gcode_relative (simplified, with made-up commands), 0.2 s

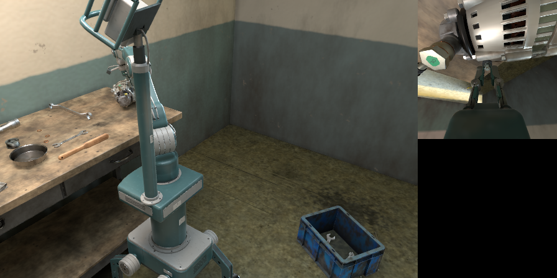R 550 -331 1036, -13 -15 -98, 65 -76 3, 10. Base. Camera -893 938 1748, 50 -71 -49, -81 -58 1

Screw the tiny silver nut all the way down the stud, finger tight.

G91 G1 X-0.6 Y1.4 Z-0.1 A-2.1 B-4.3 C-24.3 S0.3
